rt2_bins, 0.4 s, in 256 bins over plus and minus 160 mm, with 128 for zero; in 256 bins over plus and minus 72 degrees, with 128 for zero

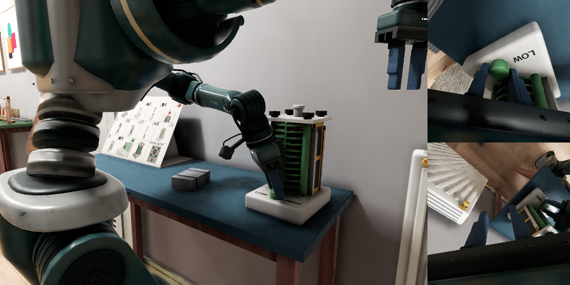R 430 -387 302, 0 0 -100, -88 48 0, 35. L 337 -180 61, 27 -22 -94, 64 77 0, 34. Base. Camera -184 -521 285, 67 72 -18, 73 -68 0

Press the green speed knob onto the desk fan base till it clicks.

0 128 128 128 128 128 128 173 123 133 131 128 128 128 151 128 128 128
